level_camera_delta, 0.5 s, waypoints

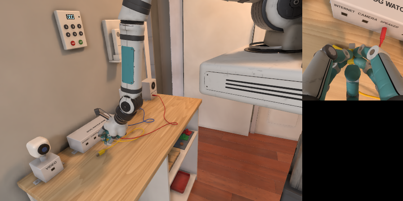R -238 450 644, -56 79 25, 78 40 48, 13, tips 0 -12 145, 15 -5 147, 8 6 142, 13 -17 94, -14 -7 147. Base. Camera 512, -3 39 92, 100 9 0

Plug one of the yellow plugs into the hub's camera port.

R487508518473522531498t500501500i499501500m488489488r500500500l518509488 B500500500
